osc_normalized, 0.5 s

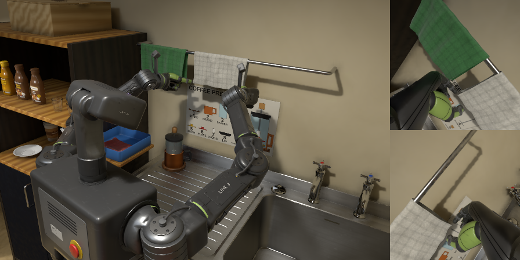R 750 51 456, 59 79 -17, 77 -61 -16, 17, tips 15 25 124, 15 70 125, 6 43 74, -10 40 66, -21 39 59. L 707 295 453, 81 -57 -18, -54 -82 16, 17, tips 15 -24 125, 15 -69 125, 7 -43 74, -10 -40 66, -22 -39 59. Base. Camera -361 -606 832, 72 57 -40, 64 -77 4

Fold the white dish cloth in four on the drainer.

[0.135, 0.118, -0.009, 0.000, 0.000, 0.000, 0.65, 0.000, 0.000, 0.000, 0.000, 0.000, 0.000, 0.000, 0.000, 0.000, 0.000, 0.000, 0.000, 0.000, 0.000, 0.000, 0.160, -0.059, -0.008, 0.000, 0.000, 0.000, 0.64, 0.000, 0.000, 0.000, 0.000, 0.000, 0.000, 0.000, 0.000, 0.000, 0.000, 0.000, 0.000, 0.000, 0.000, 0.000, 0.000, 0.000, 0.000]
